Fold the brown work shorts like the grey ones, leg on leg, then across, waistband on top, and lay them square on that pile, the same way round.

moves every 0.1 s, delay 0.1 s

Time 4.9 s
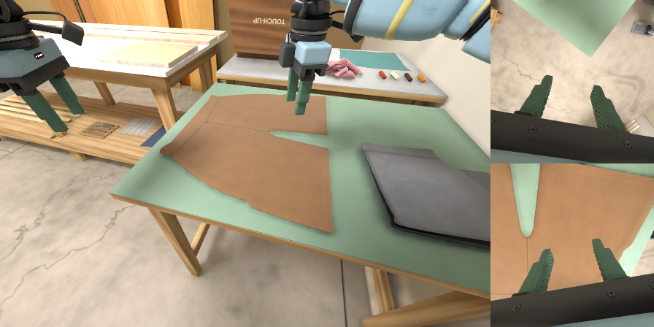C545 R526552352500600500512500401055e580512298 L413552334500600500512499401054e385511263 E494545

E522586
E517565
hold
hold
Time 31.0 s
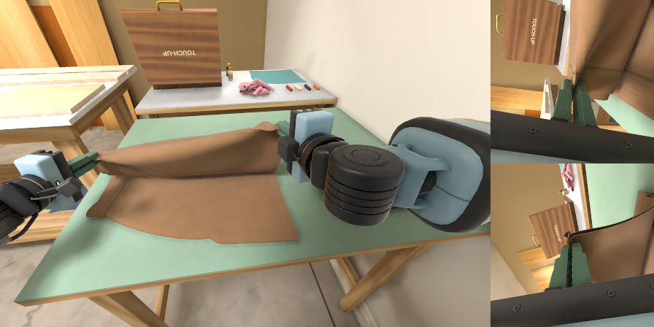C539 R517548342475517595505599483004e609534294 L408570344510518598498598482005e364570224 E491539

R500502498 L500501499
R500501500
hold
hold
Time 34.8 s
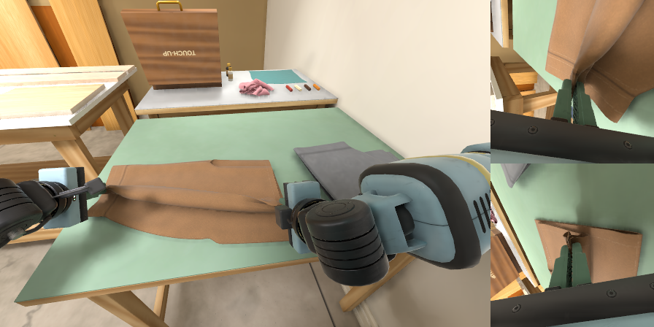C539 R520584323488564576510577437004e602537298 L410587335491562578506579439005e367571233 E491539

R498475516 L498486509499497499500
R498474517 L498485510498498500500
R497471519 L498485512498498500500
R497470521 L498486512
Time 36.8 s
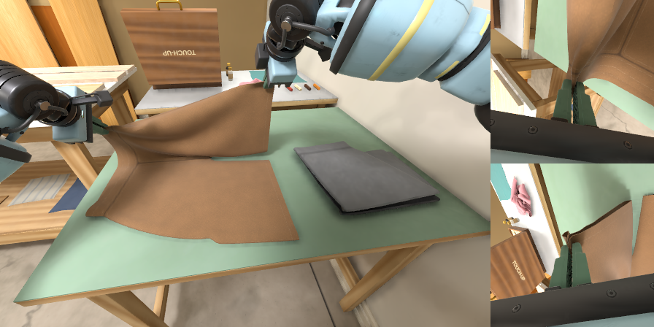C539 R512536378489570570511571430004e581517301 L405563365488570570511571431005e383558263 E491539

R499499511 L499500506
R500500503
R500500500
hold
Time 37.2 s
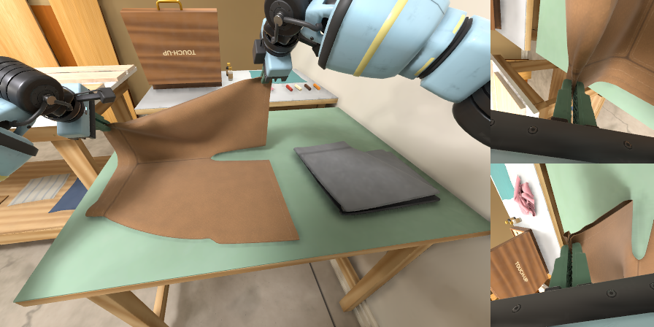C539 R511535386489570570511571431004e577518302 L404563369488570570511571431005e385557265 E491539

R500500500499500500500 L499500500
hold
hold
hold
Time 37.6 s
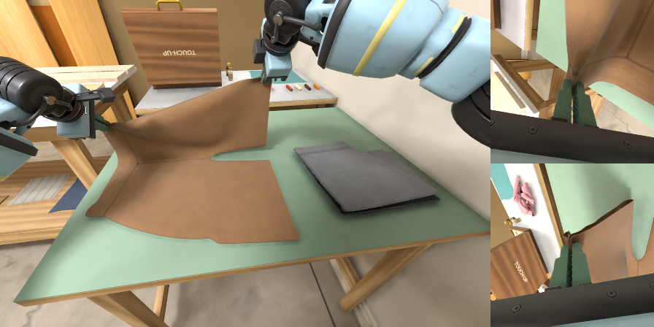C539 R511535386489571570511571430004e576518302 L404563369488570570511571431005e385557265 E491539

hold
hold
hold
hold
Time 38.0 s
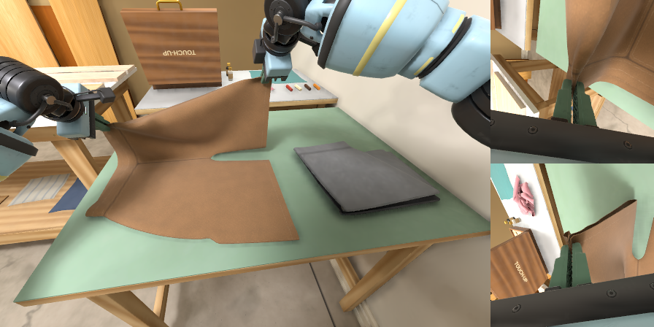C539 R511535386489571570511571430004e576518302 L404563369488570570511571431005e385557265 E491539

hold
hold
hold
hold
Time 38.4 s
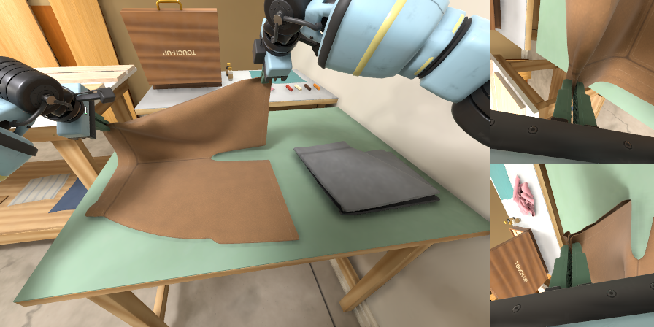C539 R511535386489571570511571430004e576518302 L404563369488570570511571431005e385557265 E491539

hold
hold
hold
hold
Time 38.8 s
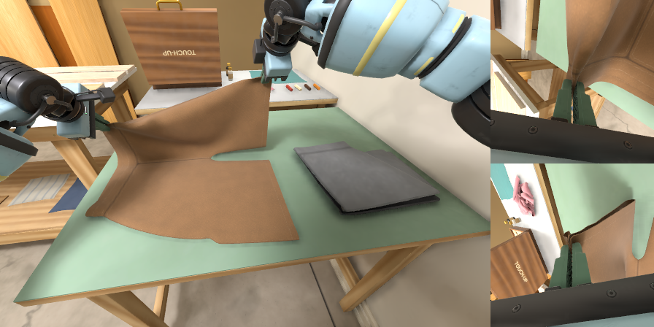C539 R511535386489571570511571430004e576518302 L404563369488570570511571431005e385557265 E491539

hold
hold
hold
hold
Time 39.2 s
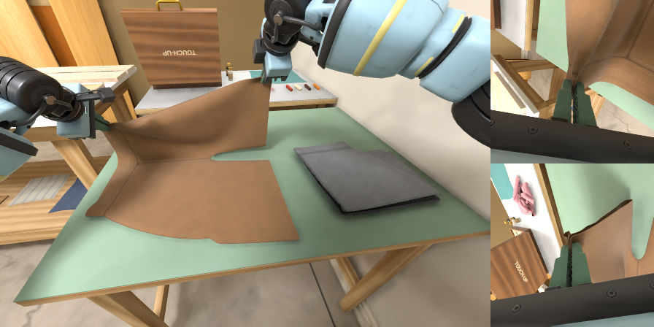C539 R511535386489571570511571430004e576518302 L404563369488570570511571431005e385557265 E491539

hold
hold
hold
hold
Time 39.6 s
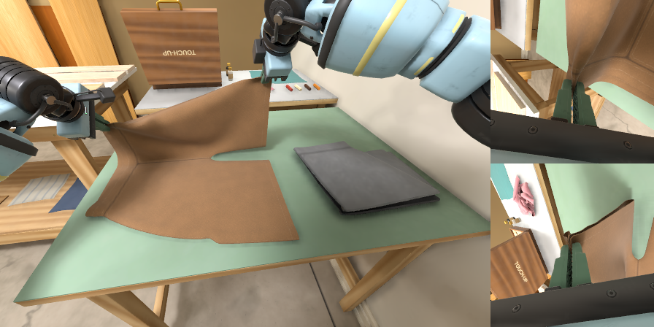C539 R511535386489571570511571430004e576518302 L404563369488570570511571431005e385557265 E491539

hold
hold
R501502493e505495498 L500500495
R502504486e511495497 L501501491
R503505481e515499497 L502501488
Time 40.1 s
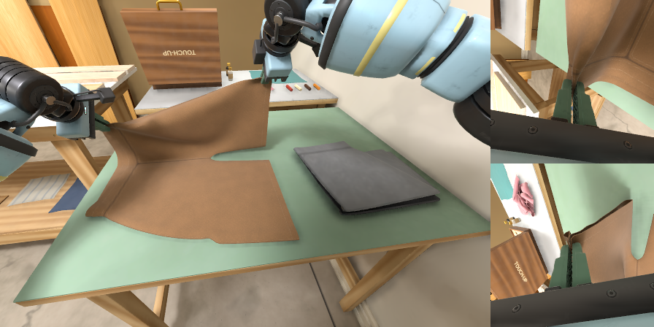C539 R511535385489571570511571430004e577517302 L404563369488570570511571431005e385558264 E491539

R504507479e517502497 L502502487
R504510477 L502503486
R504511475 L502504485
R504513474 L502505485
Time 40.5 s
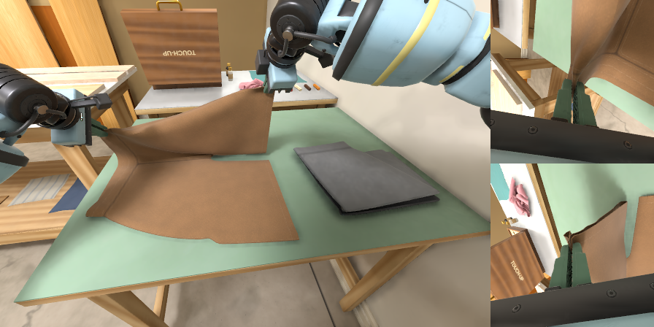C539 R512539376488570570511571431004e585518300 L405564363488570570511571431005e381559261 E491539

R504515474 L502506486500500500500
R504516475500501500500 L502508486501500500500
R504517475501500500500 L502508486
R504518474501500499500 L502508487501500500500
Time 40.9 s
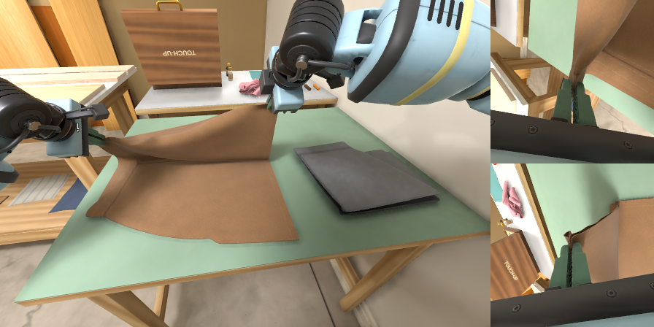C539 R514545364489570571510571431004e592520299 L406567356488569571511572431005e378562256 E491539

R504518476501500500500 L502508488
R503518478 L502510488501500500500
R503518479501500500500e508503497 L502509489
R503516481 L501508491501500500500
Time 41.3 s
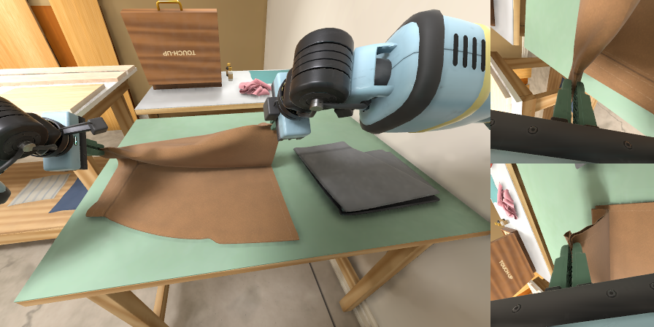C539 R516552355488569572511573432004e598523298 L407570351488568572510573432005e375565251 E491539

R503515483 L501507492
R503514485500500500500 L501507493
R502512488501500500500 L501507494500500500500
R501506494
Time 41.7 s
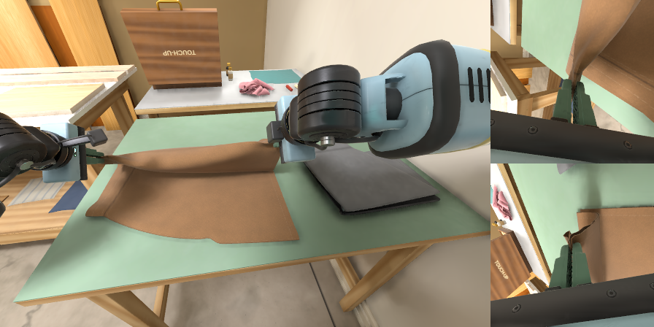C539 R517560346488567573511574433004e601524297 L408574347488567573510574434005e373566248 E491539

R500502498
hold
hold
hold
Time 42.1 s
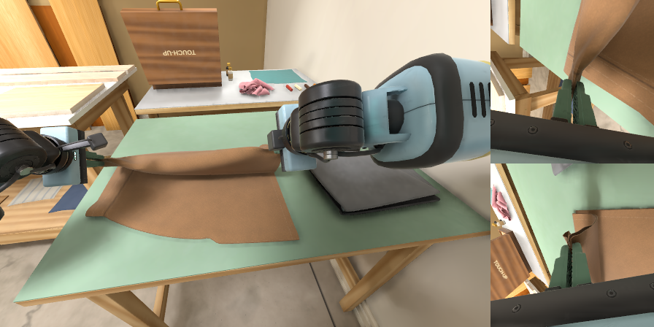C539 R517562344488567573511574434004e601525297 L408575346488567573510574434005e372567247 E491539

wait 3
R501505494 L501502496
R502510487 L502503491
R503515483 L502505488501500500500
R503518481501500500500 L502506488
